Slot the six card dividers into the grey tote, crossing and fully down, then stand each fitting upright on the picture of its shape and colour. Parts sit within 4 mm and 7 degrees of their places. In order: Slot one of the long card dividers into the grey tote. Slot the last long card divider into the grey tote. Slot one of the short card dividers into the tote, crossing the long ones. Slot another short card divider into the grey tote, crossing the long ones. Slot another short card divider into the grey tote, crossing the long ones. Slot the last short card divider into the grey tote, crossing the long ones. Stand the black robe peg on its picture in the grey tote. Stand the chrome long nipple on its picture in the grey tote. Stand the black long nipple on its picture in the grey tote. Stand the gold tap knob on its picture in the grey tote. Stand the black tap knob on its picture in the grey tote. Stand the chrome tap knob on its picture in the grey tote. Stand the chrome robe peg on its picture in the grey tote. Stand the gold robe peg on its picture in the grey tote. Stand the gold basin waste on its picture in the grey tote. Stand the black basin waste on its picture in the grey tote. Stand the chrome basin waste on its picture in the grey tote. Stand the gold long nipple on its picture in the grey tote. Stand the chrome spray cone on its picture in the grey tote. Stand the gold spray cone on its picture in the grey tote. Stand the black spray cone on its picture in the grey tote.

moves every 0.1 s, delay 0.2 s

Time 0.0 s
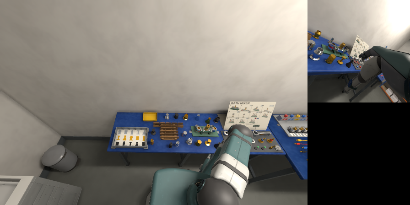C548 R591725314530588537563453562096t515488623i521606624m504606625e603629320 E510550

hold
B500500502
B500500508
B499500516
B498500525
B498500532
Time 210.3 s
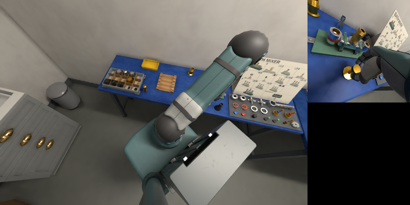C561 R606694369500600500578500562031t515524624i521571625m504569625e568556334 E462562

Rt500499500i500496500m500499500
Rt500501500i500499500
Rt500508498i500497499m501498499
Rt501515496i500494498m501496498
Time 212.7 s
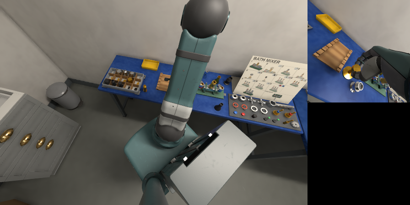C561 R539670389501600500527500596023t516528624i522566625m504565625e526534332 E462562

R442500517501485501500
R441500518500485501500
R441501517500485501500
R442500517500486501500
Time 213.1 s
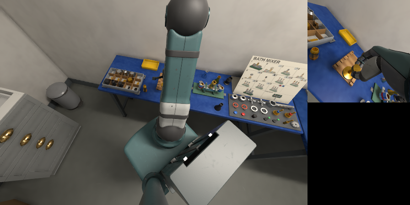C561 R517670396501600500505500600023t516528624i522566625m504565625e517535336 E462562

R442500516500487501500
R442500516501487501500
R442500516501488501500
R442500516500489501500
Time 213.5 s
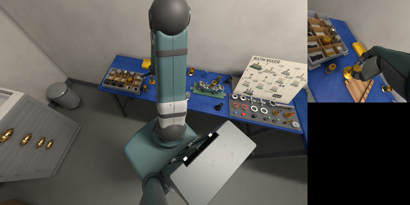C561 R494670404500600500484500599023t516528624i522566625m504565625e507537339 E462562

R442500516500489500500
R443500516500489500500
R443500516500490501500
R443500516500491501500
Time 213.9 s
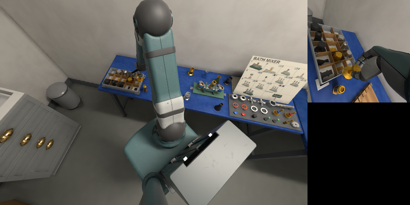C561 R473670410500600500470500595023t516528624i522566625m504565625e498541342 E462562

R444500515501492501500
R445500515501492501500
R445500515500492500500
R445500515500493500500
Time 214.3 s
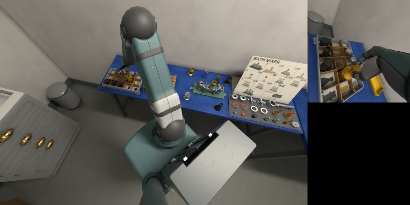C561 R450670417500600500456501590023t516528624i522566625m504565625e488548345 E462562

R447501514501494501500
R450504513501494501500
R455507513501495501500
R461512511500496501500
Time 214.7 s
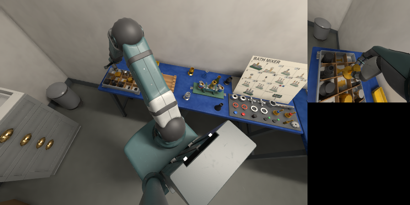C561 R425670424500600500446500584023t516528624i522566625m504565625e478557349 E462562

R468516509500497500500
R479518505
R490517503501499501500
R497510500
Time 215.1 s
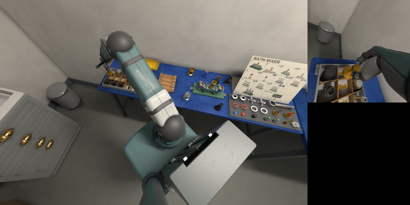C561 R408675429501600499440501580023t516528624i522566625m504565625e470569353 E462562

hold
hold
hold
R502505501
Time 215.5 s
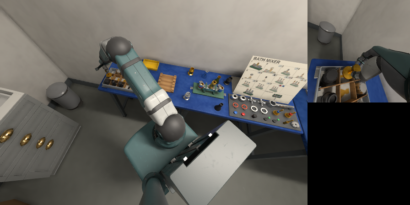C561 R405680430500600500440500580023t516528624i522566625m504565625e468573354 E462562

R503512501500499499500
R502518501
R501521500
R500520500
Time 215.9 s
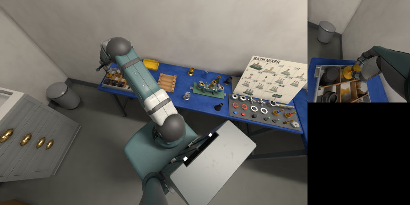C561 R406681430500600500440500580023t516528624i522566625m504565625e467575355 E462562

R500517500
R500512500
R501509500
hold
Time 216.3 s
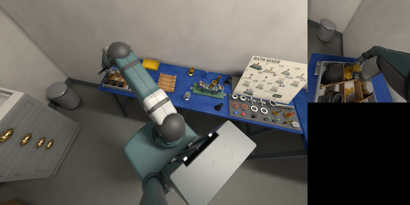C561 R406691430501600500439500579023t516528624i522566625m504565625e466580356 E462562

R500501500
hold
hold
Rt501512497i499494498m500496498
Rt500504499i500498499m500499499
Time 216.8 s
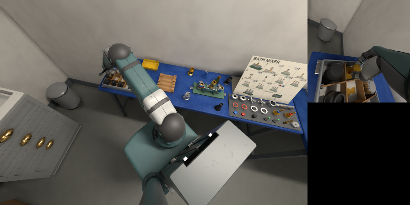C561 R406693431501600500439500579023t516528624i522566625m504565625e466582357 E462562

R500501500t500499500i500501500m500501500
Rt500497500i500503500m500503500
Rt500495500i500505500m500505500
Rt500494500i500507500m500508500
Ri500504500m500505500
Rt500498500
hold
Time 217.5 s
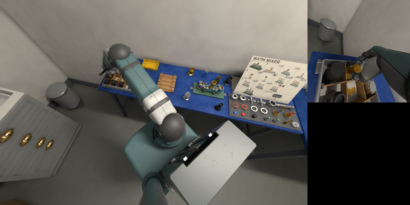C561 R406693430501600500439500579034t515522624i521572625m504571625e466582357 E462562

hold
R506488500500501500500t500498500i500502500m500502500
R514476501500502500500
R528473503500504500500t500498500
R540479504500506500500
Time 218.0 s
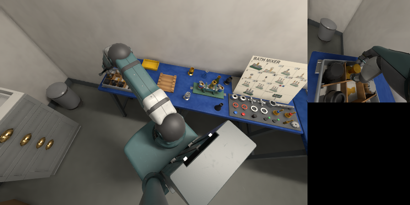C561 R406693430501600500439500579038t515520624i521573625m504573625e466580357 E462562

R548486505500507500500
R553492506499508500500
R555497506499509499500
R556499506499509499500
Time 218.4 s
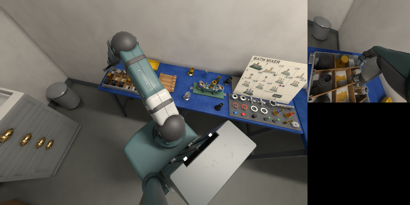C561 R419683432500600501445500583042t515518624i521575625m504575625e474568356 E462562

R557500506500509500500
R558500506500510500500
R557500506500510500500
R557500507500510499500
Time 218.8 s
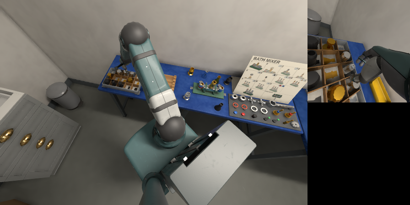C561 R442681433501600500456500590042t515518624i521575625m504575625e485562357 E462562

R557501506500510499500
R558500506500510500500
R558499506500511500500
R558500506500511500500
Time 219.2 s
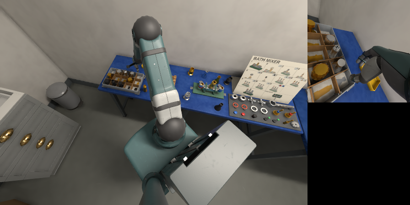C561 R466682436500600500470500595042t515518624i521575625m504575625e495559358 E462562

R558500506500511499500
R557500506500510499500
R557500506500511500500
R558500505500511500500
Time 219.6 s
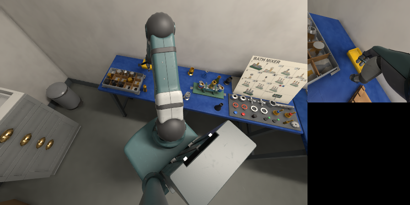C561 R489682438500600500485500599042t515518624i521575625m504575625e506557359 E462562

R558500505500511500500
R558500506500510500500
R558500506500510499500
R558500505500510500500
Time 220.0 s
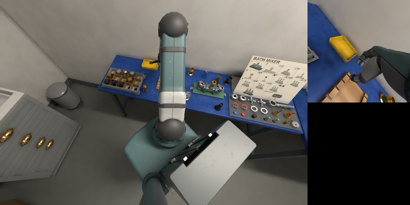C561 R513682440500600500501500600042t515518624i521575625m504575625e517557360 E462562

R558500505500511500500
R558500505500510500500
R557500505500510500500
R557500504500509500500
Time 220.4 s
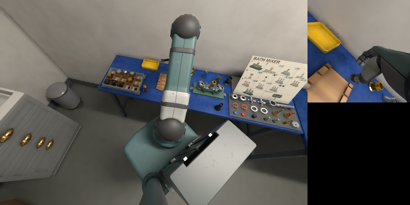C561 R540682442500600500519500598042t515518624i521575625m504575625e528559360 E462562

R555500504500509499500
R552501504501508499500
R548503504501507500500
R543505504500507500500
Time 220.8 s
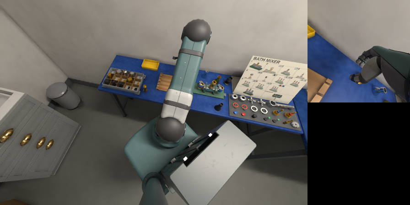C561 R563682444500600499533501595042t515518624i521575625m504575625e538563360 E462562

R532507503500505500500
R521509501
R510505500501501499500
hold
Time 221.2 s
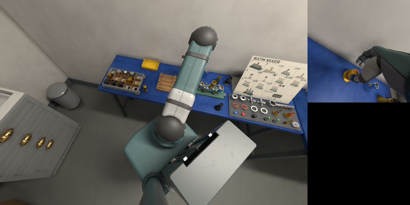C561 R579683446499600500541501591042t515518624i521575625m504575625e546569361 E462562

hold
R500500499
R500501500
R502506499
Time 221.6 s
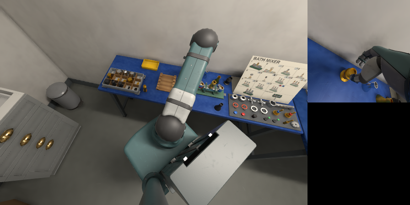C561 R583685446500600500543500591042t515518624i521575625m504575625e547571361 E462562

R504511498499501500500
R504514498
R501515499
R500513500
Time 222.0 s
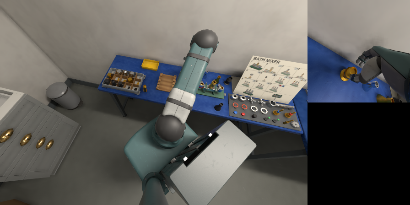C561 R584688446500600500543500590042t515518624i521575625m504575625e548572362 E462562

R500511500
R500506500
hold
hold
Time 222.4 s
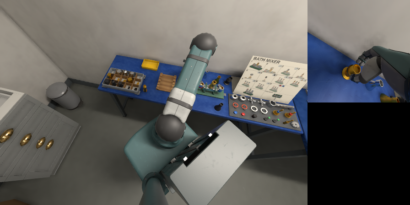C561 R584693445500600499543501590042t515518624i521575625m504575625e549577363 E462562

Rt500505500i500496500m501495500
hold
Rt500505500m500495500
R500500500t500504500i500497500m500495500
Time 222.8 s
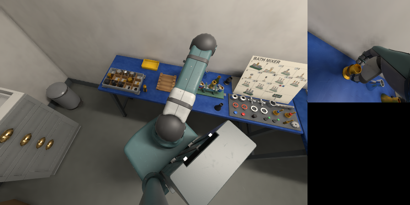C561 R584694445500600500543500590040t515519624i521575625m504574625e549577363 E462562

Rt500504500i500497500m500495500
Rt500504500i500497501m500495500
Rt500499500i500497501m500495500
Ri500496500m500501500
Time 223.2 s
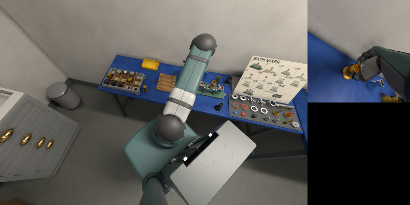C561 R584694445500600500543500590029t515525624i521570625m504567625e549577363 E462562

Ri500494500m500501500
Ri500494500
Rt500506499i500497499m500497499
Rt501511498i499496498m500495499
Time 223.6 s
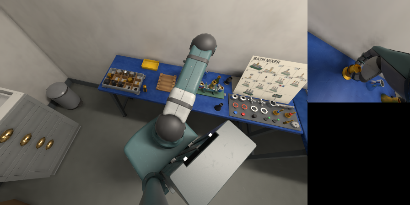C561 R584694445500600500543500590028t515523624i521566626m504567626e549577363 E462562

R499498500t501512498
R498487500i499495498
R495474500500499500500t501511497i500493498m500496498
R487465498500498500500t501512497i500492498
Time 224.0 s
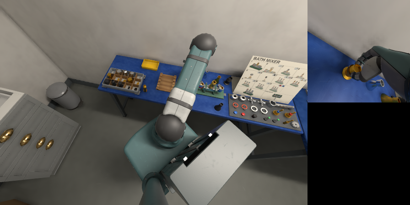C561 R584693445500600499543501590025t515525624i521566625m504565625e549577363 E462562

R477463496500497500500
R466468494500495500500t501513497i499491498m500495499
R457476493500494500500t501515496i499490497
R451486493500493500500m501494498
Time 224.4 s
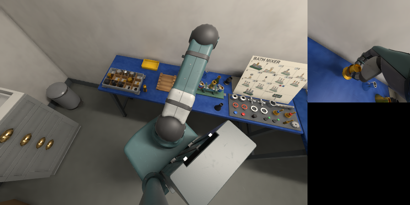C561 R577679444500600500540500592024t515526624i521566625m504565625e545566359 E462562

R448493493500492500500
R446497492499491500500
R445498492499491500500
R445499492500491500500
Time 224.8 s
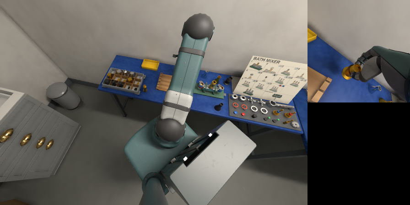C561 R557674441500600500529499596024t515526624i521565625m504564625e536556356 E462562

R445500492500490500500
R444500491499490500500
R444499491500490501500
R444499491500490501500
